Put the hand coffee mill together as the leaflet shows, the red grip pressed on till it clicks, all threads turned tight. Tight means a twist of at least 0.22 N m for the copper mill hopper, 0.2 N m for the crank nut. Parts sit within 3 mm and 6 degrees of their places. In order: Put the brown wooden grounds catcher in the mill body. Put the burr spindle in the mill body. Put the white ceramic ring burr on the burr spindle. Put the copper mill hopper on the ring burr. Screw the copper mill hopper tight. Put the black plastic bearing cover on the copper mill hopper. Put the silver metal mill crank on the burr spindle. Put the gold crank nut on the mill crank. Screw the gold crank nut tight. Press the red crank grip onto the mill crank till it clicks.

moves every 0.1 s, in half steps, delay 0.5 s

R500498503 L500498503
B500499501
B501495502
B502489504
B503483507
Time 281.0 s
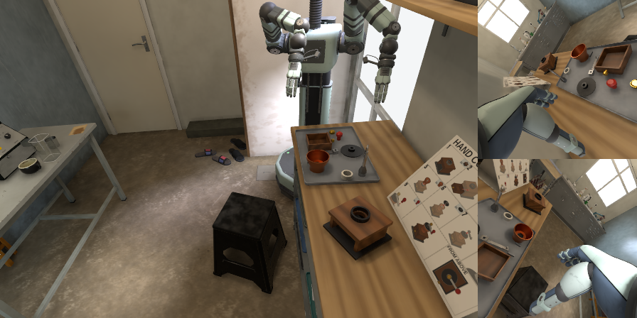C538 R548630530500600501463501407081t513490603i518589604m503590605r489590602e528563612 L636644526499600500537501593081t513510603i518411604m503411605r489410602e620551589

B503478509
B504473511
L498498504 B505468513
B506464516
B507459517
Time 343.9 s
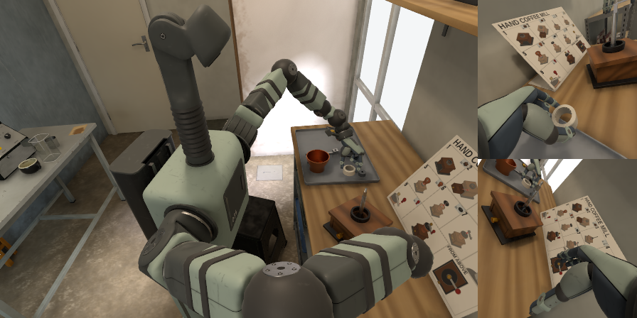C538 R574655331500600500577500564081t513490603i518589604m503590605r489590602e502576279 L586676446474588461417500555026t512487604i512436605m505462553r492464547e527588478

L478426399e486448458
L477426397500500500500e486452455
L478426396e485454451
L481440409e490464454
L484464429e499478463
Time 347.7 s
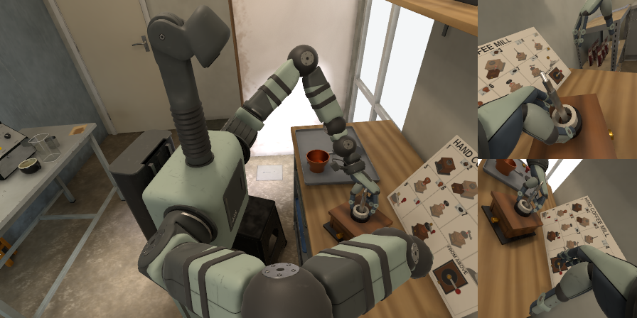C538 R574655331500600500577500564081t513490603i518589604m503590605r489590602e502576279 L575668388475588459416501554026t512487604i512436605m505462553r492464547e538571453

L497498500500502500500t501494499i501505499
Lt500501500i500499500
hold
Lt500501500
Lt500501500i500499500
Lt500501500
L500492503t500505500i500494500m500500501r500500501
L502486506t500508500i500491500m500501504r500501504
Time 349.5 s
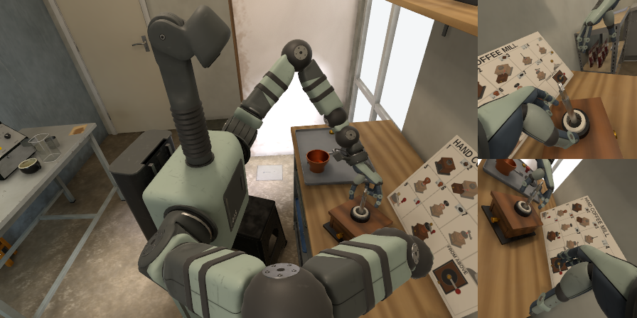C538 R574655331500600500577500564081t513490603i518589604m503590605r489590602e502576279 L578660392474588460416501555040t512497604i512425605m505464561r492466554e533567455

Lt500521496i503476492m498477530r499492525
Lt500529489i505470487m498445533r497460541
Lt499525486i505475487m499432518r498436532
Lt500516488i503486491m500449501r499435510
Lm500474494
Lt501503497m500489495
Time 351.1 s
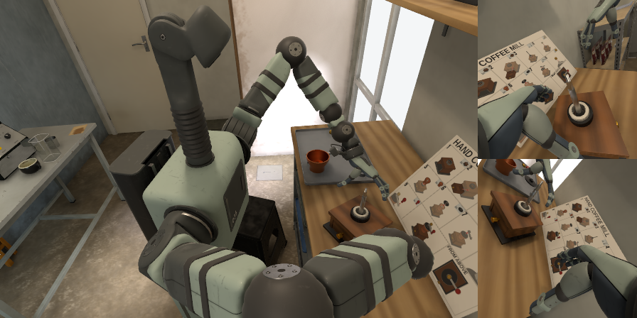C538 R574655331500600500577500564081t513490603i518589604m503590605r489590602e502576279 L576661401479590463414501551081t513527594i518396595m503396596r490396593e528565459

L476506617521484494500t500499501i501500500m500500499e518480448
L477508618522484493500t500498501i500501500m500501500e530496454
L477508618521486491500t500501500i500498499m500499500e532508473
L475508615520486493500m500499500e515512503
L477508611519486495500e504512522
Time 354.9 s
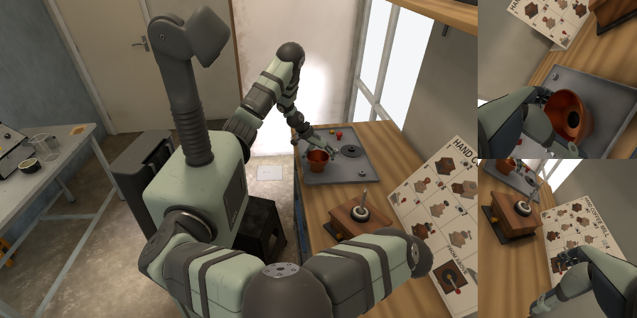C538 R574655331500600500577500564081t513490603i518589604m503590605r489590602e502576279 L562682473500600500403500523081t513518599i518404600m503403601r490403598e531571463

hold
Lt500489503i499509504m500506502r500503500
Li499511504r500505500
Li499513504
Li500512504m500503501
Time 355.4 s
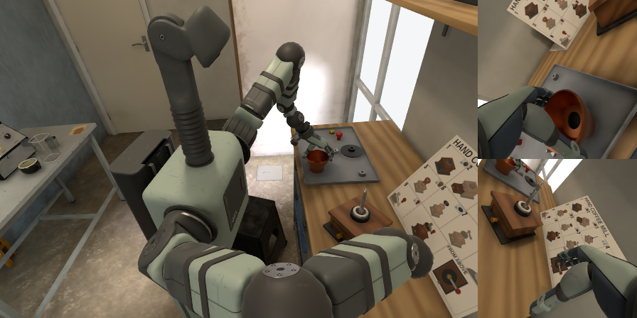C538 R574655331500600500577500564081t513490603i518589604m503590605r489590602e502576279 L562682473500600500403500523081t513515601i518408602m503408603r490410602e530571463

Lt500489502
hold
hold
Le498500504
Lr500502500e487498513
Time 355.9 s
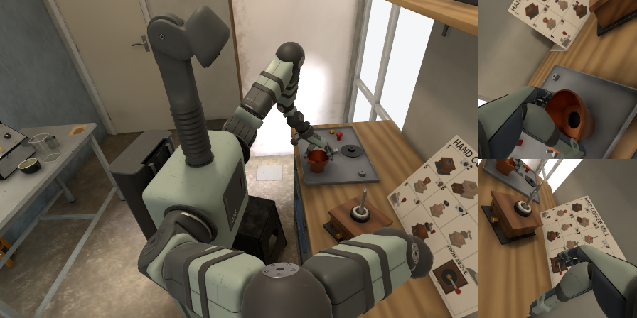C538 R574655331500600500577500564081t513490603i518589604m503590605r489590602e502576279 L562681473501600500403501523081t513513602i518406602m503412605r490415602e530571463

Le478496517
L494502499e477494515
L494492499e490490500
L494480499e502484483
L500468497e502478473
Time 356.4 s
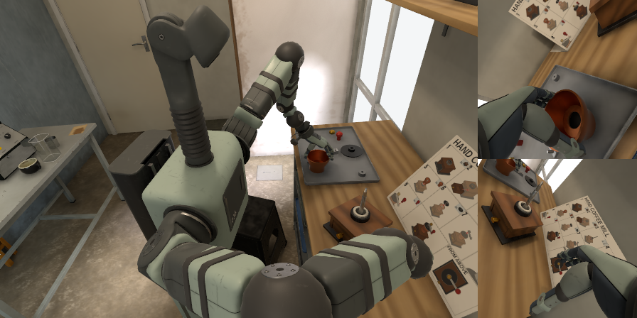C538 R574655331500600500577500564081t513490603i518589604m503590605r489590602e502576279 L562681473501600500403501523081t513511602i518406602m503411605r490414602e529571465

L503462490500496500500
L515452476500488500500
L528444461500480500500
L545434440500470500500
L557428423500462500500
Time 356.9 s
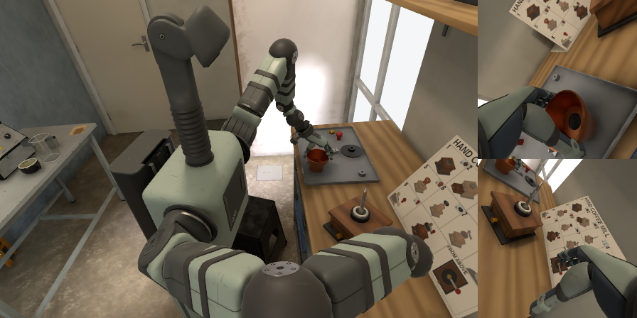C538 R574655331500600500577500564081t513490603i518589604m503590605r489590602e502576279 L562679473500600500403500523081t513512602i518407603m503411605r490415602e526567464

L562424417500458500500
L562424417500458500500t499490502i498510503m501502500r500502501
L561424418502458499500
L556426419502458499500
L545432418499456498500e461502386
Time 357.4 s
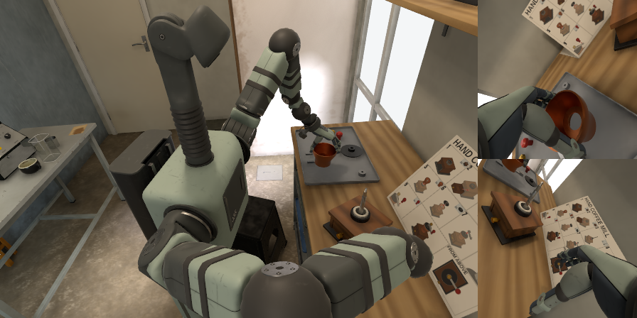C538 R574655331500600500577500564081t513490603i518589604m503590605r489590602e502576279 L570664463500600500400500505081t513512602i518408603m503412605r489415602e525554442

L530440417499456498500e455502418
L508448411499456498500e448496444
L488454406500456500500e446492463
L471458399500454500500e449490476
L459460393500452500500e459492486
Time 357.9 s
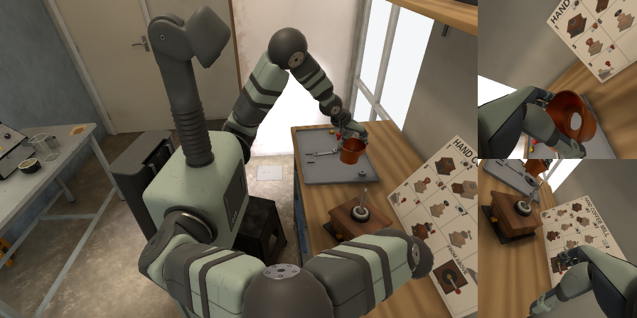C538 R574655331500600500577500564081t513490603i518589604m503590605r489590602e502575279 L587645441500600501406500467081t513512602i518408603m503412605r489416603e518550403

L455462388502450499500e474496492
L455466388500452500500e496504491
L460478405499458498500e512510486
L473490442498474501500e516510488
L489498478498490501500
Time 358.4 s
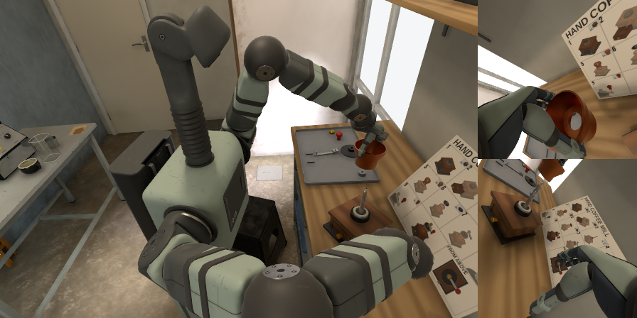C538 R574655331500600500577500564081t513490603i518589604m503590605r489590602e502575279 L585632415500600500427500431081t513512602i518408603m503412605r489416603e503548393

L497500500
hold
Lt498489502i499509503r501501500
hold
hold
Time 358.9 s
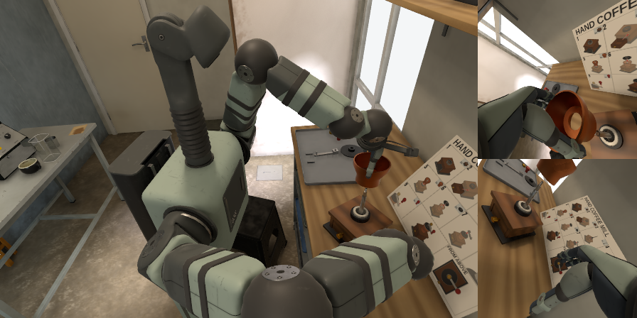C538 R574655330500600500577500564081t513490603i518589604m503590605r489590602e502575279 L576626392501600500454501411081t513512602i518408603m503412605r489416603e502549391

L500500503
hold
L498498504
hold
hold
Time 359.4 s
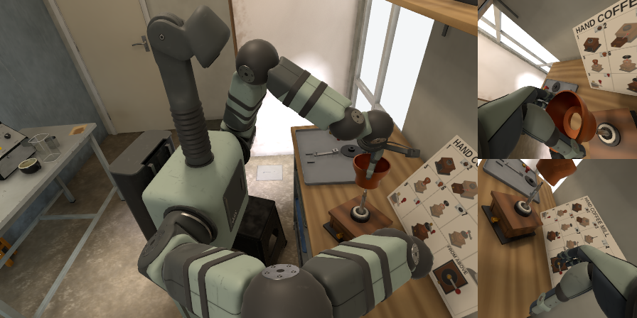C538 R574655331500600500577500564081t513490603i518589604m503590605r489590602e502575279 L576627392501600500455500411081t512512602i518408603m503411605r490416603e503549391

hold
L496514495500496500500e520506500
L493530488500494500500e536512500
L491548484501492502500t500490502r500502500e550518502
L491560484501492502500e561522504
L493568490e567526509
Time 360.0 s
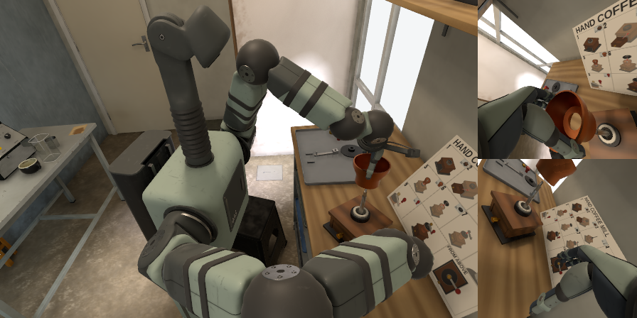C538 R574655331500600500577500564081t513490603i518589604m503590605r489590602e502576279 L576627392500600500455500411081t512512602i518408603m503411605r490416603e503549391

L494568499e566530510
L495558504e551528504
L497544502e532524496
L497530502
L497520500
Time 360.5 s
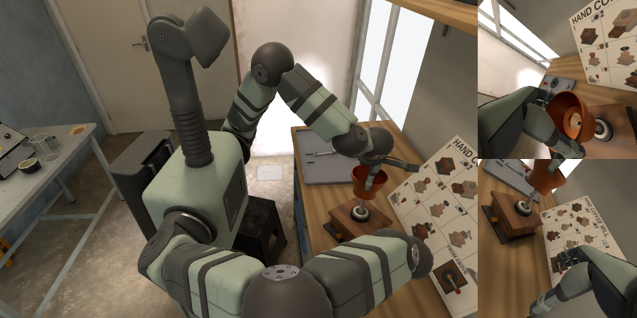C538 R574655330500600500577500564081t513490603i518589604m503590605r489590602e502575279 L575638388500600500460500408081t512512602i518408603m503411605r490416603e516553393

L498510501
L498502501
hold
hold
hold
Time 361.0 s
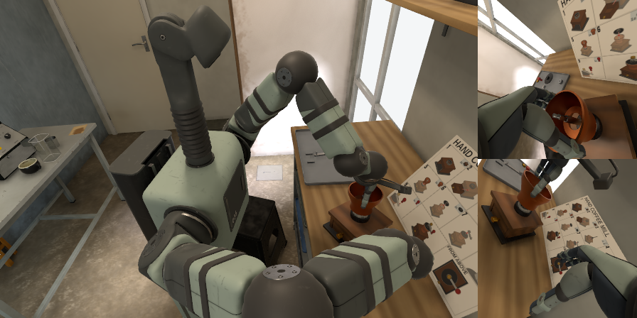C538 R574655331500600500577500564081t513490603i518589604m503590605r489590602e502576279 L575651388500600501461500408081t512512602i518408603m503411605r489416603e524558393

L497500500500498497500
L497502500504498495500
L496504498505500494500
L496506498504500495500
L496508501
L497508502502500499500
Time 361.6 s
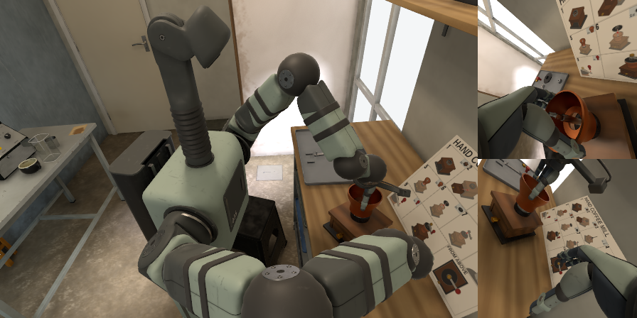C538 R574655331500600500577500564081t513490603i518589604m503590605r489590602e502576279 L575653388500600501461501408081t512512602i518408603m503411605r489416603e524559393

hold
hold
Lt501489502i499508502m500501499r500503501
hold
hold
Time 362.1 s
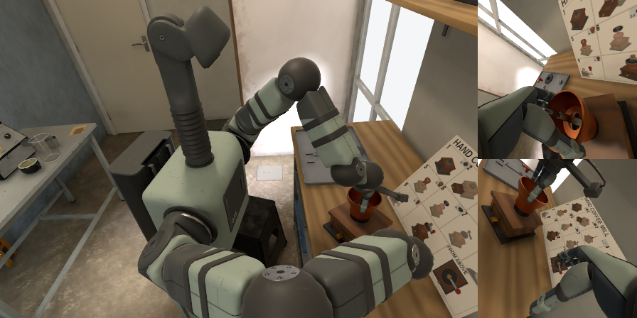C538 R574655330500600500577500564081t513490603i518589604m503590605r489590602e502576279 L574655388504600504461505408081t512512602i518408603m503411605r489416603e524560390

Lr501501500
L498500501t498490502m501502501
L498504501
L500506503
L500508503
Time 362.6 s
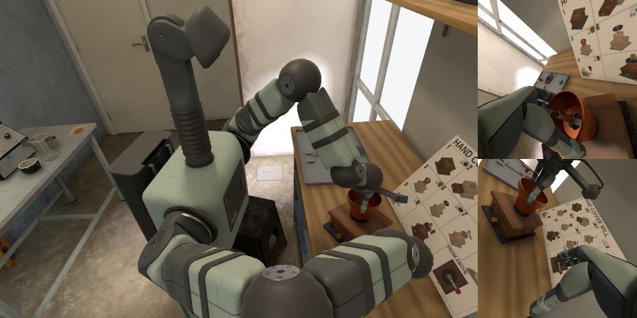C538 R574655331500600500577500564081t513490603i518589604m503590605r489590602e502576279 L574655388504600504461505408081t514512602i517407603m503411604r489416603e524560390

L498508501
L497508502e516510505
L497508502e522512509
L498498501e503504498
Li499506502m500501500r500502501e496500495
L500498503
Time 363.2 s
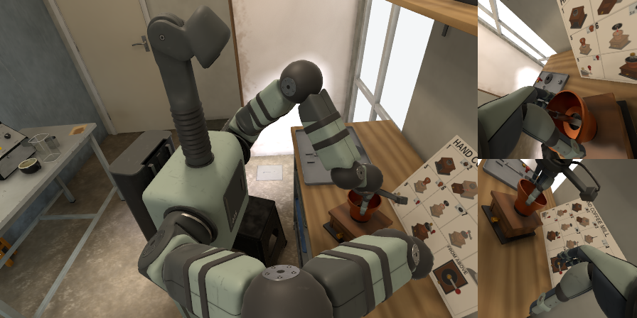C538 R574655331500600500577500564081t513490603i518589604m503590605r489590602e502576279 L575657388504600504461505408081t513512602i518408603m504411605r490416603e526562389

hold
Lt500489502i500507502m500502500r500501500
hold
hold
L500500503498510501500
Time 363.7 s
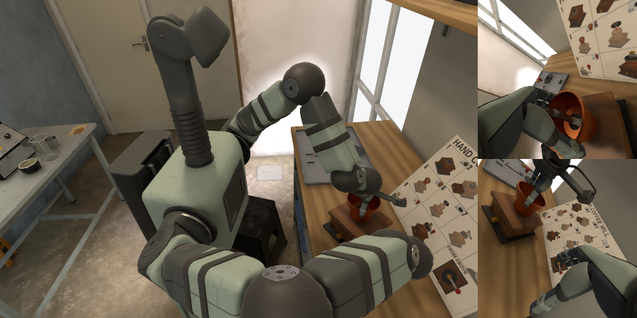C538 R574655330500600500577500564081t513490603i518589604m503590605r489590602e502576279 L575658388504600505461506408081t512512602i517408603m504411605r490416603e527562389

L500500503497526500500
L499500506497546500500
L501500504497566502500
L501500504497582502500
L501500504497594500500
L500502503497600500500
L501502502497600502500
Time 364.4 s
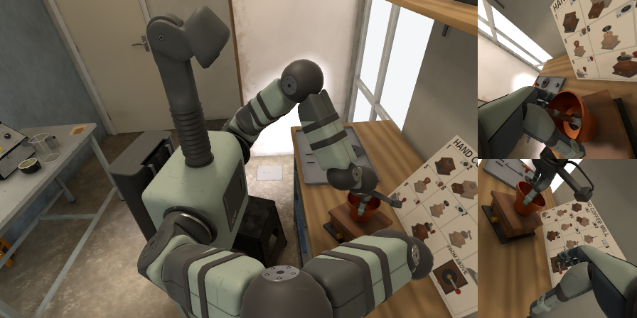C538 R574655330500600500577500564081t513490603i518589604m503590605r489590602e502575279 L575658387505600504450506414081t512512602i517408603m503411605r489416603e526561390

L501500502497596502500
L500500503498590501500
L500502500498586501500
L500502500498584501500
L499500498498586501500
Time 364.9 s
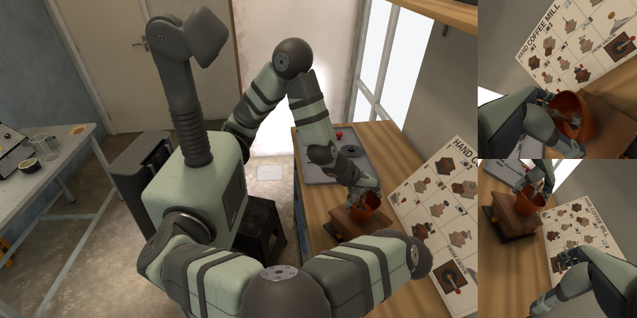C538 R574655330500600500577500564081t513490603i518589604m503590605r489590602e502576279 L575658387506600498401506486081t513512602i517408603m503411605r489416603e524552409

L499500498498592501500
L499500498498598501500
L498500497500604500500t497489502r501502500
L498500497500604500500
L496500498500604500500
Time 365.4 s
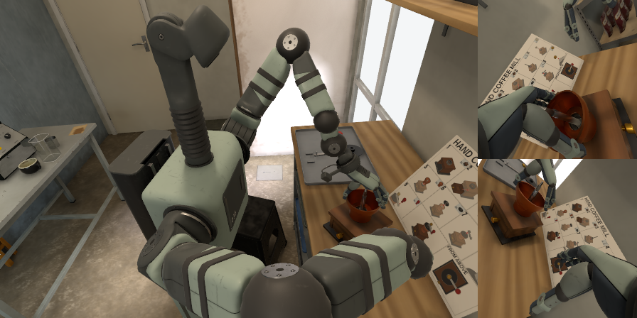C538 R574655331500600500577500564081t513490603i518589604m503590605r489590602e502576279 L575658387504600494421507560081t513512602i517408603m503411605r489416603e530559446

L496500498499604498500
L496500498499606498500
L496500498500604500500
L496500498500604500500
L497500500500604500500
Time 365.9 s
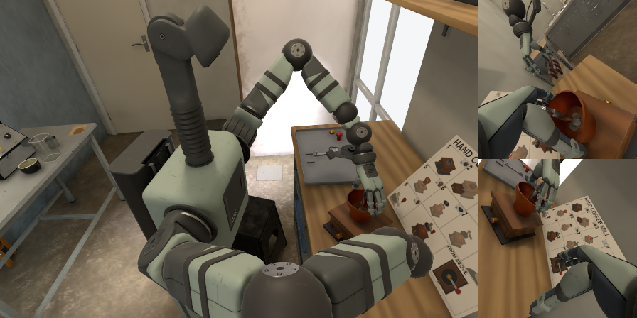C538 R574655331500600500577500564081t513490603i518589604m503590605r489590602e502576279 L575658387498600493491507599081t513512602i517408603m503411605r490416603e534567454

L496500501499602498500
L496500501499602498500
L496500501500596500500
L496500501500586500500
L496500501500570500500t500490502i500506502r500503501
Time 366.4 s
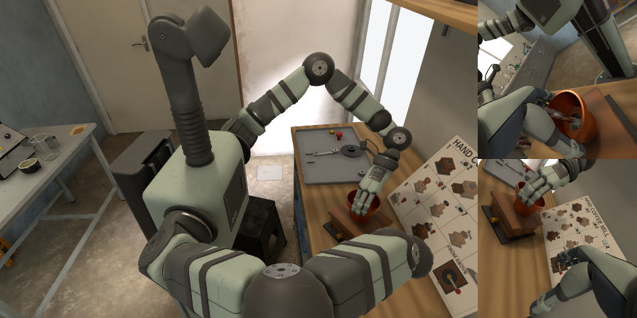C538 R574655331500600500577500564081t513490603i518589604m503590605r489590602e502575279 L574658387494600497582507556081t512512602i517408603m503411605r490416603e547574431

L496500501500552500500
L497500502500530500500
L497500502499512498500r500501500
hold
L497500502500500500500
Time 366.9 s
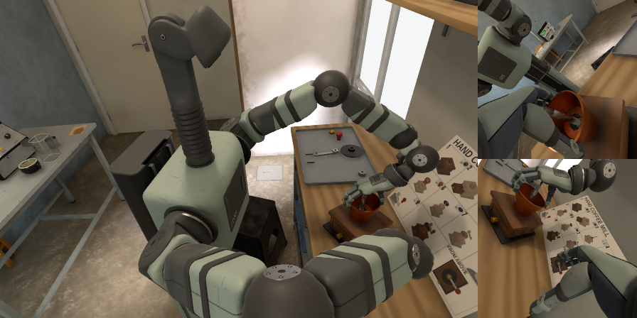C538 R574655331500600500577500564081t513490603i518589604m503590605r489590602e502575279 L574658387494600503597506477081t512512602i517408603m503411605r490416603e547577406

hold
hold
Lt499495501i500503501m500501500r500501500
Lt500501500i500499500m500499500r500499500
hold
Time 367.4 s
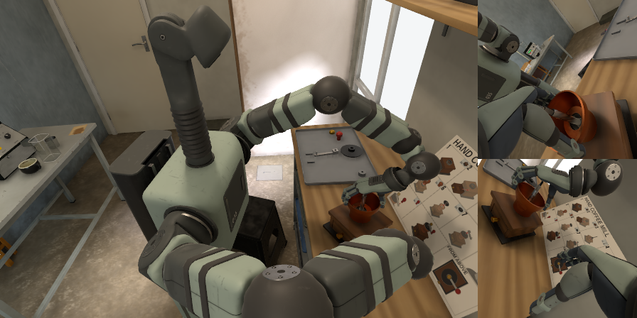C538 R574655331500600500577500564081t513490603i518589604m503590605r489590602e502575279 L574658387495600503593506463081t513512602i518408603m503411605r490416603e545577401

Lt500501499i500499499m500499500r500499500
L497502502498490497500i500498499m500499500r500499500
L497502502494472489500t500501499i500497498m500498499r500498500
L498502501496452488500t501505497i500493495m500494497r500493498
L497502500498432494500t504509495i500491493m500491495r500488495
L499502498499414498500t499507496i500491493r500489495
L500498500500402500500t499503499i500497496r500493496
